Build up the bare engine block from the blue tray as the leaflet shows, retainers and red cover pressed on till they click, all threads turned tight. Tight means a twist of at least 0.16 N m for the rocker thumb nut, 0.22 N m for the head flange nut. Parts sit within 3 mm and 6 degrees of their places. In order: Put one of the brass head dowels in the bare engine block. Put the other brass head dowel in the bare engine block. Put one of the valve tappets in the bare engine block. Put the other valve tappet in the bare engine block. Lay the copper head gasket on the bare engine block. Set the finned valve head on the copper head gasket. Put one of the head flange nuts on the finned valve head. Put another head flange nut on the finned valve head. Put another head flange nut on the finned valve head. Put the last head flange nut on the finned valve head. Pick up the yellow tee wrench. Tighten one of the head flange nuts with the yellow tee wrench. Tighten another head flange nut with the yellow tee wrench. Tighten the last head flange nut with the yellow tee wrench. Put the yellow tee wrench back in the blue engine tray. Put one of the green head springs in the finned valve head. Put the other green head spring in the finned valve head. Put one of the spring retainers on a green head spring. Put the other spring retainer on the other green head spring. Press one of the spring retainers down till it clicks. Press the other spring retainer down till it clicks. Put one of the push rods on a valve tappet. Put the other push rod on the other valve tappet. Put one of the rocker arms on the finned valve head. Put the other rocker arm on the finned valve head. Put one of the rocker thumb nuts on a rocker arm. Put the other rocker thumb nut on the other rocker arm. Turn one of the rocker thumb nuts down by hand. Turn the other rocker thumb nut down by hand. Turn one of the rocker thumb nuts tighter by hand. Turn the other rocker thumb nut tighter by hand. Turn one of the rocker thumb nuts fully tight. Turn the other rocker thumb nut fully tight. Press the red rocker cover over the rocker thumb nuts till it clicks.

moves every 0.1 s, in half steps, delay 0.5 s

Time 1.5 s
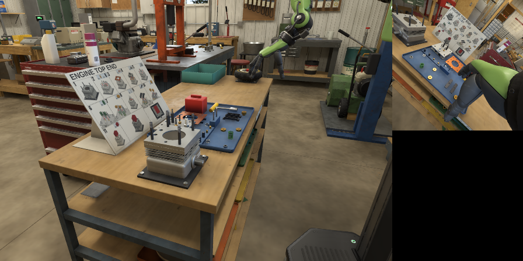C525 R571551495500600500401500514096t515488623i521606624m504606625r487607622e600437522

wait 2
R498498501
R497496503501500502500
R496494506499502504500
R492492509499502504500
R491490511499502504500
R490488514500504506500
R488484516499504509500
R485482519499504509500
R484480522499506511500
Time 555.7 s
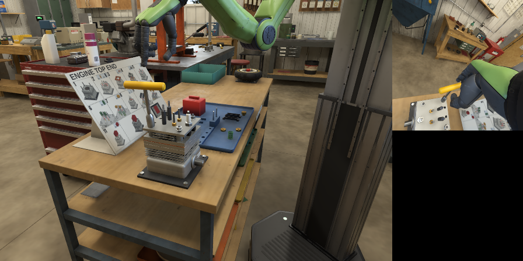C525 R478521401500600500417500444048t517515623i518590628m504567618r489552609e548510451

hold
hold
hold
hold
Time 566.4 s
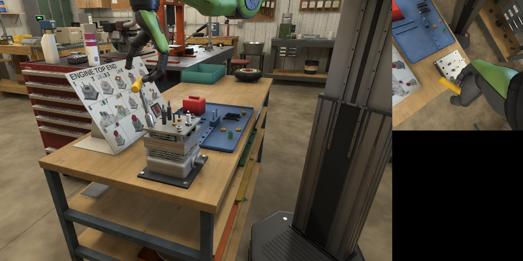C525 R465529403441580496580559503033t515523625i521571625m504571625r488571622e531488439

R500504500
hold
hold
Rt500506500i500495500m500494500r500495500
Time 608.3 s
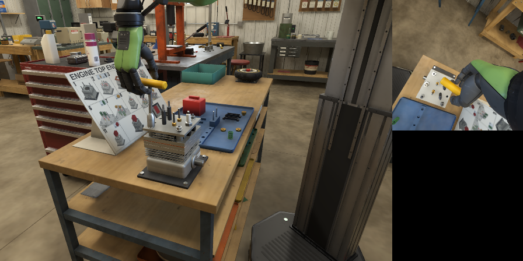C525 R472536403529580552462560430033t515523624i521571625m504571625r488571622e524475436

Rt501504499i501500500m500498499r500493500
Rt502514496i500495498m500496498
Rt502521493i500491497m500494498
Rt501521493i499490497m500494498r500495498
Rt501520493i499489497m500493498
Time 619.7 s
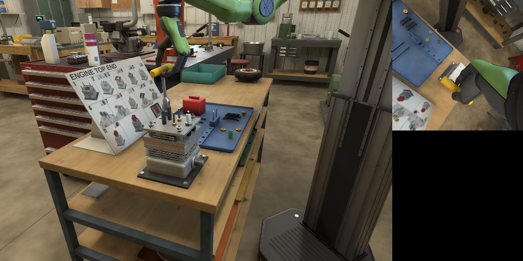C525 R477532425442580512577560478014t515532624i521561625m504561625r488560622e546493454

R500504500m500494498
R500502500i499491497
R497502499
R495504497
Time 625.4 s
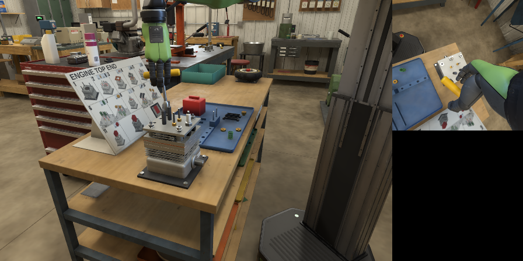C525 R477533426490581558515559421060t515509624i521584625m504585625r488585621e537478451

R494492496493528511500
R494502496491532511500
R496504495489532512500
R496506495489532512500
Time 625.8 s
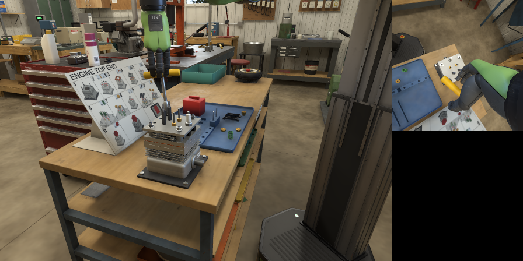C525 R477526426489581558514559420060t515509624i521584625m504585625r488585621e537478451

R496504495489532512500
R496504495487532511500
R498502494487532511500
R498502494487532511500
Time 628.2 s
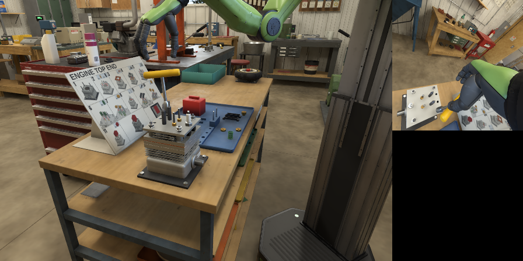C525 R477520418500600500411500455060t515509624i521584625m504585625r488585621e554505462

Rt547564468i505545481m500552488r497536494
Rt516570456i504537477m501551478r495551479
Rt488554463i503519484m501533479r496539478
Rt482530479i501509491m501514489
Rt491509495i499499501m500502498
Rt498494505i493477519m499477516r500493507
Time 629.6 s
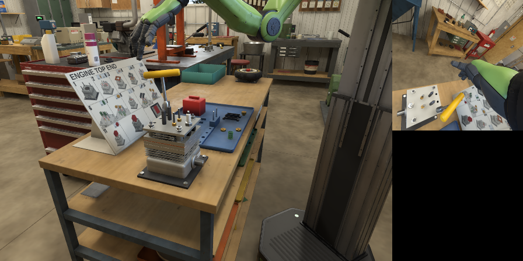C525 R476520418500600500411500455000t558589585i516588628m504577621r486589620e554505462

Rt475459491m500500498
Rt474458490i498494498
Rt476459491i497494498
Ri497495499m500501499
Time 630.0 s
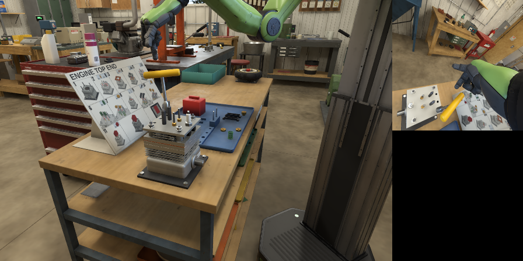C525 R476520418500600500411500455000t552587590i515560627m506543578r490540568e554505462

Rt494468494i496497499
Rt498491499
Rt499495498i498495498
Rt499497499i498495498
Rt498498499i499496499
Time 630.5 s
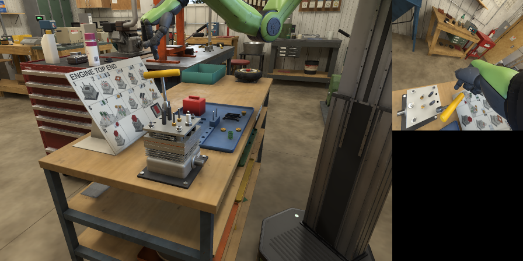C525 R476520418500600500411500455000t532563583i516555626m506543575r490541567e554505462

Rt498500500
Rt498500500i499498499
Rt498501500
R498502501t497501500
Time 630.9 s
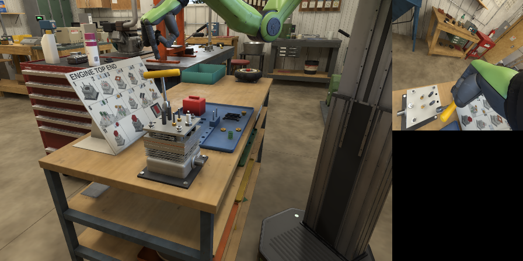C525 R476520418500600500411500455000t528545580i516553626m506544574r490541567e554505462

R491510505500502500500i499500500
R485522507500504500500t498500500
R487536506
R493546504500502500500t499500500i500498500
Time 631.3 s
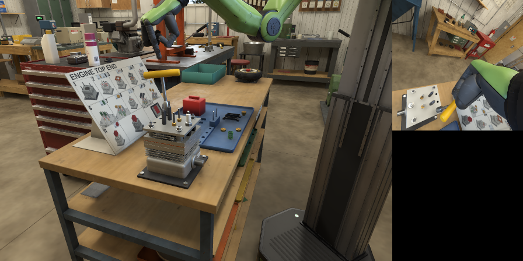C525 R476520418500600500411500455000t525543580i517548624m506544574r490541567e554505462

R497546503i500499500
R500538500
R500524500
R499512498i500501500
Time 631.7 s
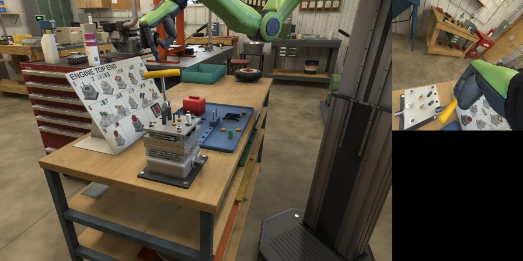C525 R474524419500600500410500456000t522544580i517548625m506544574r490541567e554506463

R499504496
R494502506500502500500
R484500528500510500500i500502501
R484498547500516500500i500502501
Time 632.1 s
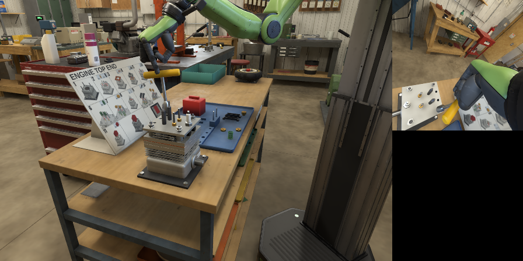C525 R474532420500600500410500457000t521544580i517547624m506544574r490541567e556507464

R499500555500516500500
R519500553500514500500
R539502542i499501500
R550500524
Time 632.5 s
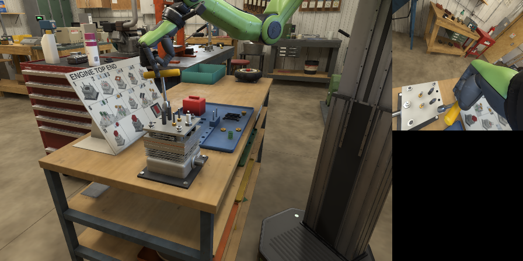C525 R473534420500600500409500457000t521544580i518546624m506544574r490541567e556507464

R556500503500494500500
R551500484500488500500
R541502464502482499500i499502501
R526500450502480499500
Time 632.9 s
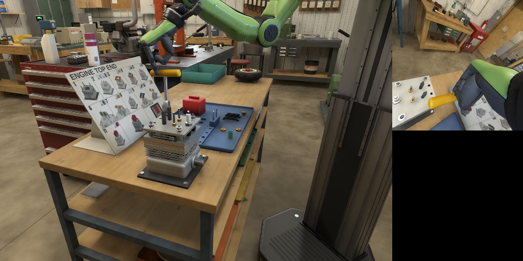C525 R473534430500600500405500468000t521544580i518548625m506544574r490541567e557510471

R505500442500482500500
R484500444500486500500
R466500454
R454500473
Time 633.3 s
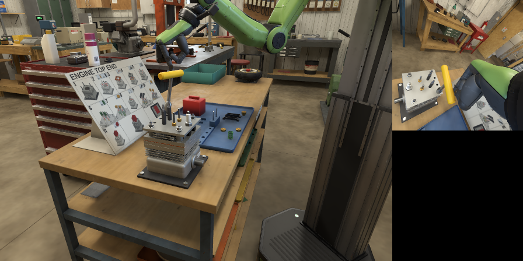C525 R485533431499600500407499463000t521544580i517546624m506544574r490541567e566516472

R445500492500506500500
R447500513500512500500i499500500
R456500533500516500500i499500500
R473500548500518500500
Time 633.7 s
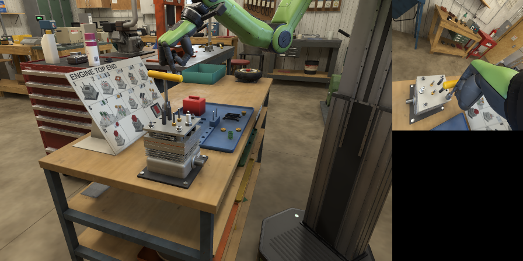C525 R484534420500600500412500452000t521544580i517548625m506544574r490541567e563512464

R491498557499518503500i500501500
R513500555499514503500
R532502547500510500500
R546502532
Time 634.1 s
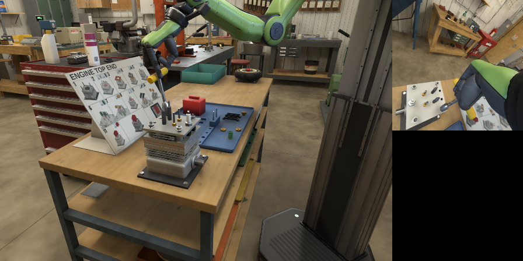C525 R474534419501600500410501457000t521544580i517548624m506544574r490541567e555507465

R554500512502498499500i499503501
R553500489500490500500
R547500468500484500500i499504501
R531500452501480497500i499502501
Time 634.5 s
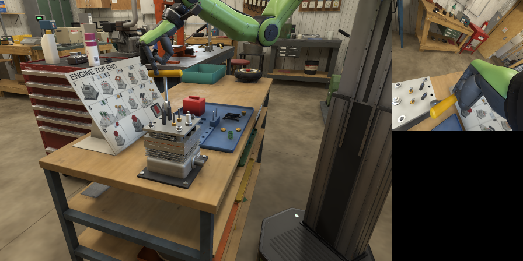C525 R473534430500600500405499468000t521544580i518546624m506544574r490541567e558511472

R511502444501480497500
R490500442500484500500
R472500450500490500500
R457500465i499500500
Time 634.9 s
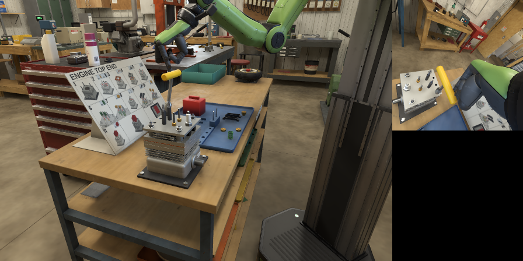C525 R483534432499600499406499466000t521544580i517548625m506544574r490541567e564515474

R447500485500504500500i500499500
R446500507499510503500
R452500528499514503500
R468500544500518500500
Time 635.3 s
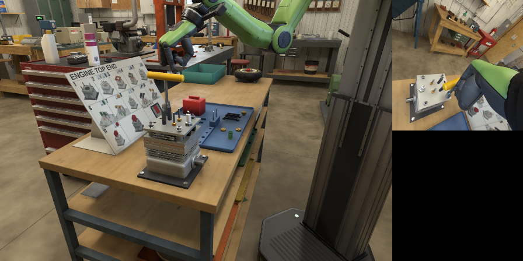C525 R486534422500600500411500454000t521544580i517549625m506544574r490541567e565514466

R486498555500518500500
R505498555500516500500i499502500
R527500550500512500500
R543502537500506500500i500499500
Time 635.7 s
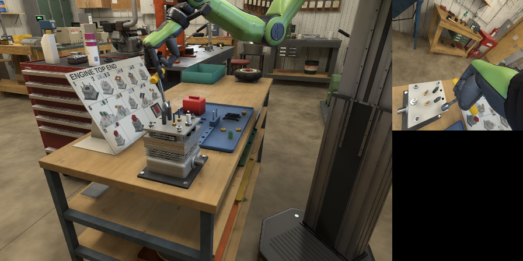C525 R474534419500600500410500456000t521544580i517547624m506544574r490541567e556508464

R552502519500500500500i500500501
R554500498500492500500i500498500
R549500476500484500500i500499500
R537502459502480499500i500499500
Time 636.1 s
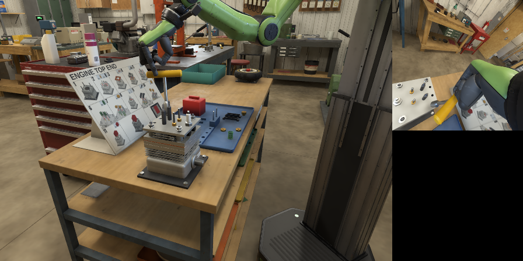C525 R473534430500600500405500467000t521544580i517548624m506544574r490541567e557511471

R518502446499480498500
R498500442499484498500i500499499
R477500447500488500500i500499500
R460500460i500498499
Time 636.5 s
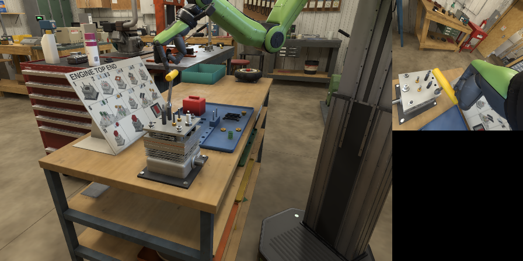C525 R482534433500600499406500467000t521544580i517549625m506544574r490541567e563515474

R449500478500502500500i500499500
R446498501500508500500i500498500
R450498520500514500500
R462500539498516501500i499502501
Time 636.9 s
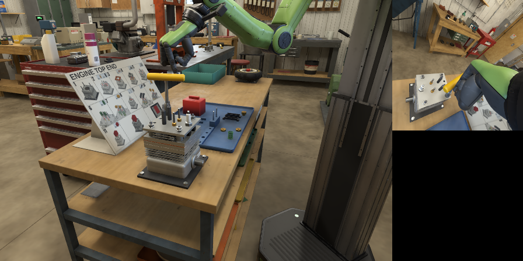C525 R486534422500600500412500453000t521544580i517547624m506544574r490541567e564513465

R478500551499518503500i499505502
R499500557501516502500
R520500555500514500500i499503501
R536502541i499502500
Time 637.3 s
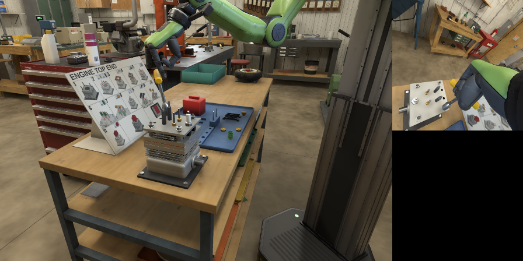C525 R475534419501600500411501455000t521544580i518544623m506544574r490541567e556508464

R550502524
R556500503500494500500i500501500
R553500483502486499500i499503501
R541500464502482499500
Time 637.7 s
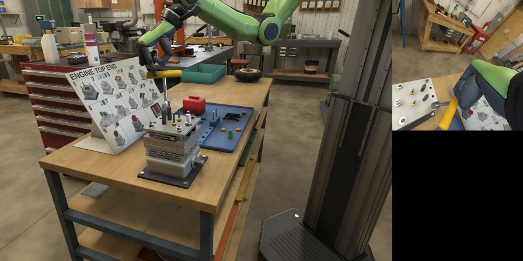C525 R472534429500600500406500467000t521544580i517548625m506544574r490541567e557510471

R525502448499480498500
R505502442499482498500
R482500445500486500500i500499499
R476500457500490500500
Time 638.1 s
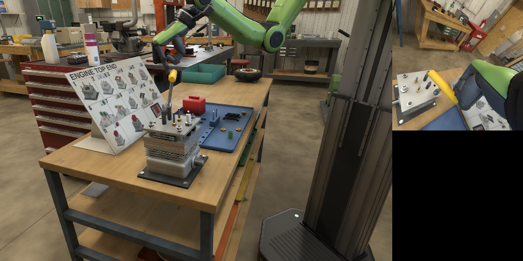C525 R481534433500600499405499467000t521544580i517547624m506544574r490541567e563515474

R487500479i500499500
hold
R500498500i500499500
hold
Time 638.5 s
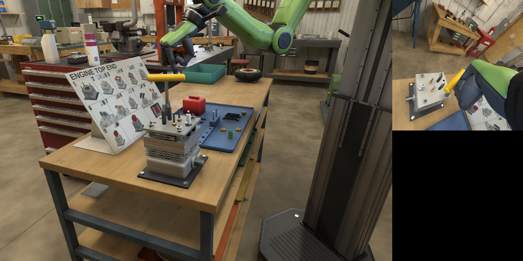C525 R487534424500600500411500455000t521544580i517551625m506544574r490541567e566515468

hold
hold
R475500495500502500500
R456500493500506500500
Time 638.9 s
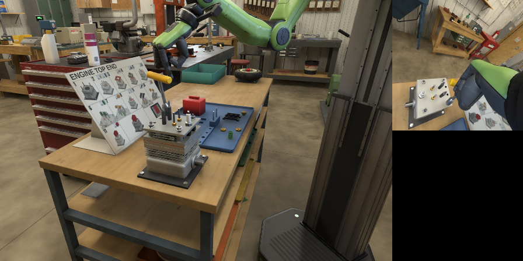C525 R483534418500600500413500451000t521544580i517549625m506544574r490541567e563512464

R454500500500508500500
R466500507500506500500
R487494506
R504486501
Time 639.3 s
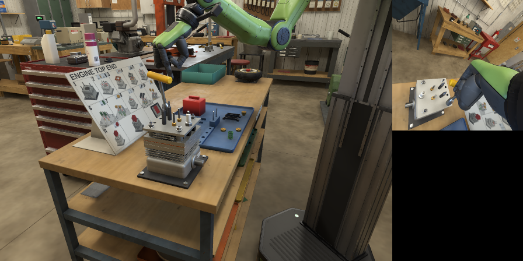C525 R483534418500600500413500451000t521544580i517548625m506544574r490541567e563512464

R508470499
R504456499
R499448498
R498452501
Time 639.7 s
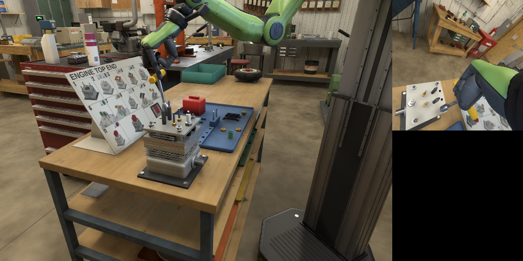C525 R475534418501600500411501455000t521544580i517547624m506544574r490541567e557508463

R500466500
R500480500
hold
R500498500
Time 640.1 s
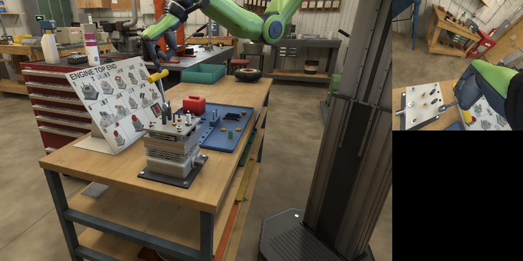C525 R476527418500600500411500455000t521544580i517548624m506544574r490541567e555506462

hold
hold
Rt500500502i500503501
Rt499498518i499517504m500500511r500499504
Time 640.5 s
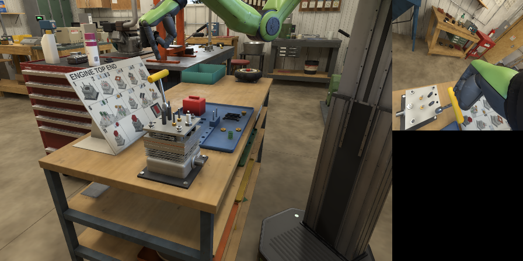C525 R475521418500600500411500455000t521544580i517548624m506544574r490541567e554505461

Rt496481538i500538504m499513534r500499523
Rt495458540i502547500m498543547r498525549
Rt495449523i505535497m499557536r498561548
Rt498466505i502522495m499546514r498559527
Rt499482497i502510497m500524501r500540504
Rr500515498
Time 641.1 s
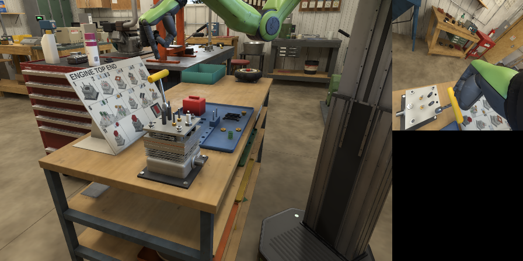C525 R475521418500600500411500455000t521544592i516559627m506543582r490539570e554505462

Rr500507499
R502500499503498501500t500506501i501498500m500496500r500497499
R503504501511486501500t500516501i500490500m500488500r500489500
R504510507521472500500t500515501m500488500r500489500
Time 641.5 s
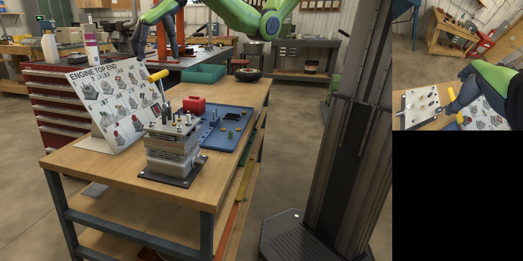C525 R475521418500600500411500455090t515494625i520601626m504598626r487591624e554505462

R504514511536452501500t500512500i500493499m500488500r500488500
R505516517546432500500t500512500i500492499m500488500r500488500
R506514519550422499500t500513500i500489500m500488500r500488500
R504512520547418497500t500512500i500489500m500488500r500488500
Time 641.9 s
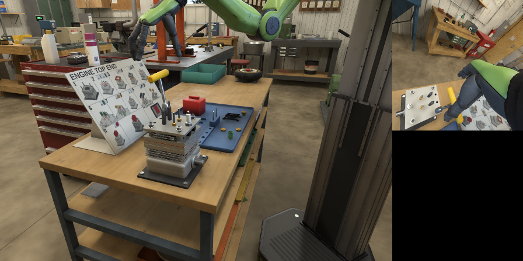C525 R475521418500600500411500454096t515490623i521601626m504605625r487605622e554505462

R504508518544414494500t500510500i500488500m500488500r500488500
R501504516542412493500t500498500i500499500m500499500r500495500
R500500513537412492500t500504499i500497499m500499499r500495500
R499500511533410492500t500501500i500496500m500496500
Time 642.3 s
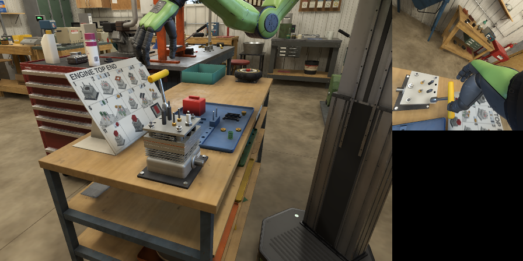C525 R476523422496597524431514429065t515508625i521589626m504588625r488588622e551502460

R498498507530408488500t500504500m500495500
R499498504527408485500i500496500m500496500
R500496500522408484500t500506499i500497499
R501496497518410484500t500499500i500499500m499500500
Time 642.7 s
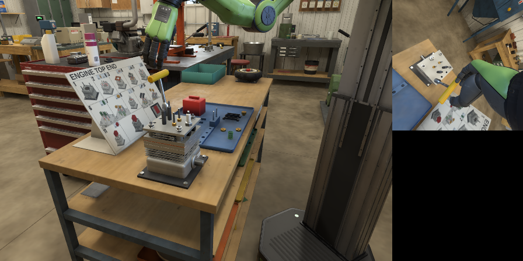C525 R476525426475585546484543411041t515520625i521576626m504575625r488575622e548497457

R501496496510430486500t500505499i500497500m500498500
R501498496507452489500t500498500i500500501m500499500
R501508497503476495500
R500518500i500501500
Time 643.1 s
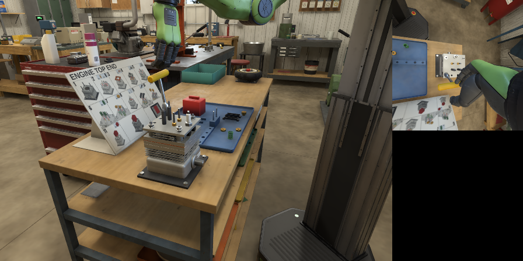C525 R475524428452578540543561433035t515522624i521572625m504572625r488572622e545492455

R500526500
R500530500500500500500
R500530500
R500528500
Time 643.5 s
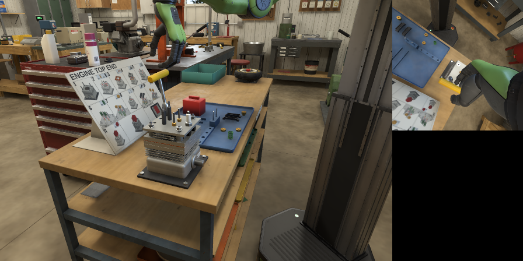C525 R475524426444581518576559473030t515525624i521570626m504570625r488572622e542487453

R500524500
R502518499
R502512499
R500506500
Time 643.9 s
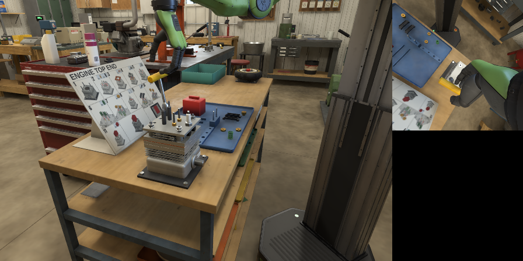C525 R475529426444581518576559473032t515523624i521570625m504570625r488572622e543489453

R500504500
hold
hold
hold
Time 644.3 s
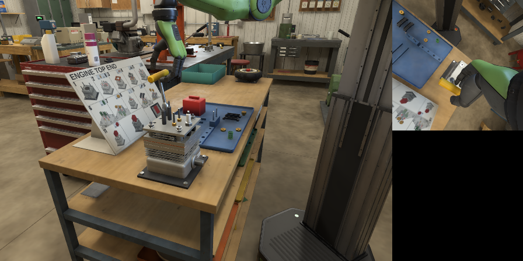C525 R475534426444581518576559474032t515523624i521570625m504570625r488572622e543490454

Rt500507500i500495500m500495500r500491500
Rt500510500r500490500
Rt500506500i500495500m500495500r500494500
Rt500503500i500495500m500495500r500497500
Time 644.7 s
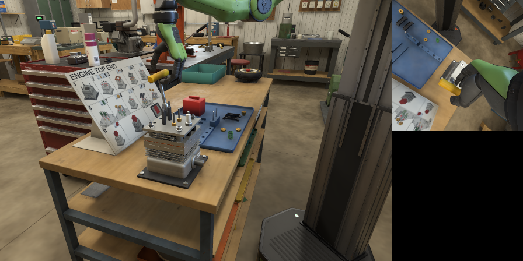C525 R475535426444581518576559473032t515523624i521570625m504570625r488572622e544490454

Rt500498500i500497500m500498500r500497500
Rt500503499i500499499m500501499
Rt501508498i500497499m500500499
Rt501510497i500496498m500499499r500497499
hold
